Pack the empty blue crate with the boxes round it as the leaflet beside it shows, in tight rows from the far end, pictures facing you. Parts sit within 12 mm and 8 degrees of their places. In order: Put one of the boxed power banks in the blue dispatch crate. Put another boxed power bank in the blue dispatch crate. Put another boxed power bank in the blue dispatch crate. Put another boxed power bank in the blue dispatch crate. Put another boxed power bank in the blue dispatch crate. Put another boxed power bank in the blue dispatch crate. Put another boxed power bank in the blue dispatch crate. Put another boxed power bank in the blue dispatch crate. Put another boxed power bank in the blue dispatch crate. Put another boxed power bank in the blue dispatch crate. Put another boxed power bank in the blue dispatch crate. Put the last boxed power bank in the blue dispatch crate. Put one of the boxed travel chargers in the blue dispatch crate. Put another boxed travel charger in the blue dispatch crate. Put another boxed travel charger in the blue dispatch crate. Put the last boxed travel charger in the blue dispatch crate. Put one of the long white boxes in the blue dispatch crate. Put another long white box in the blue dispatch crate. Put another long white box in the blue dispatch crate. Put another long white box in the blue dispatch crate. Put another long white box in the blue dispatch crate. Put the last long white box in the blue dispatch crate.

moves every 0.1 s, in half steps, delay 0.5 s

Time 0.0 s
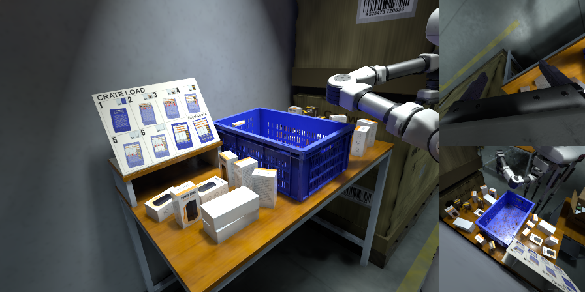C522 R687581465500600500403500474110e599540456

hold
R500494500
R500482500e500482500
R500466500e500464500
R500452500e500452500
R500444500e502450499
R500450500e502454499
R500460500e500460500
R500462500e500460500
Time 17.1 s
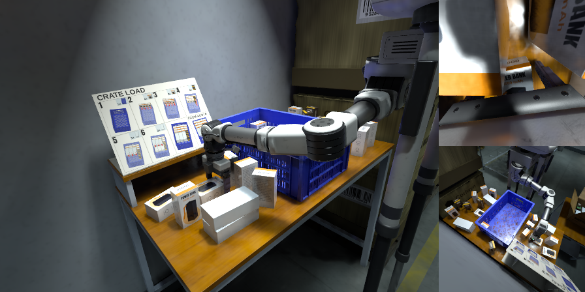C522 R486621438500600499563500423093e556553381

hold
R500496500
R496478497
R495458496500500500497
R495444494
R495440496
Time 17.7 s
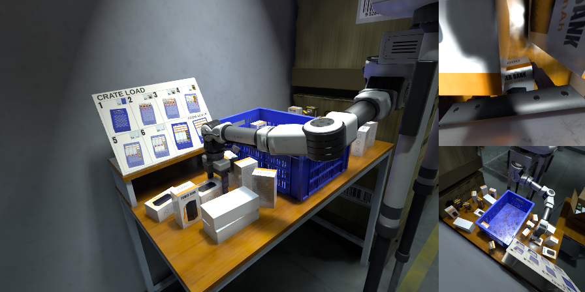C522 R486621438500600499563500423072e556553381

R493442495
R494448496
R496466497
R499484498
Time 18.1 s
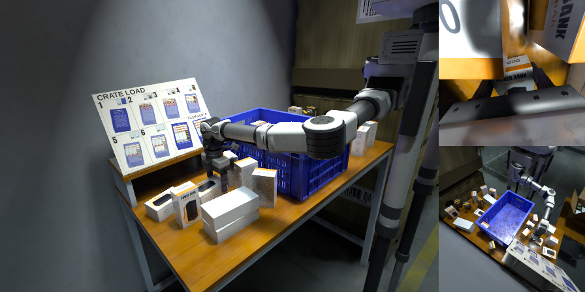C522 R485619438500600499563500423072e556551381

hold
R500496500498500501493
R500498500
hold
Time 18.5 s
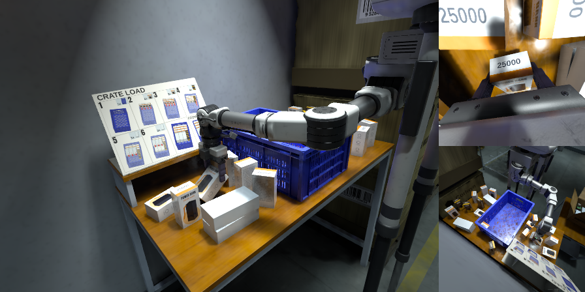C522 R484606436500600500563500423072e555545381

R500498500501500502504
hold
R500492500
R500484500
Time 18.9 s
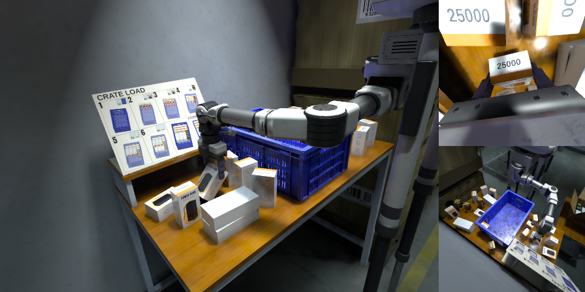C522 R484604436500600499563499423071e555544381

R500474500
R502470499
R500474500e500494500
R500482500
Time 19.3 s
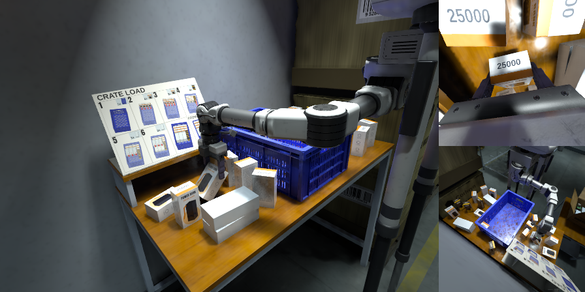C522 R484604436499600499563500423071e555544381

hold
hold
hold
R502472504500498500500
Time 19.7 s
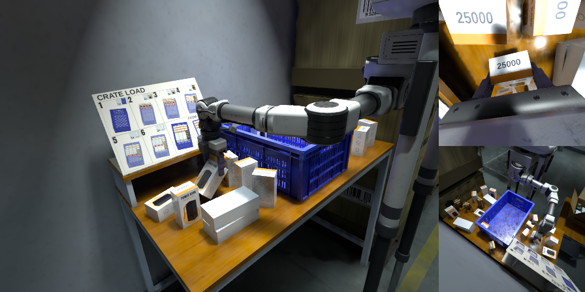C522 R484601436499600500563500423071e555542381

R508444512500494500500
R520420535500478500500
R533412560500460500500
R538402579501448502500
